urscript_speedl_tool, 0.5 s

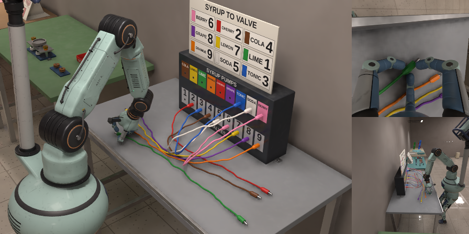R -245 1093 1641, -45 84 29, 10 -28 95, 26, tips 0 -20 132, 18 11 132, -18 11 132. Base. Camera 1101, 0 52 85, 100 0 0

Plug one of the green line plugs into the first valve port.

speedl(in_tool([-0.004, -0.002, 0.006, 0.00, 0.00, 0.00]), a=5)
rq_move(223)
set_thumb([0.000, -0.002, 0.000])
set_index([0.000, -0.001, 0.000])
set_middle([0.006, -0.004, 0.000])
set_base([0.000, 0.000, 0.000])
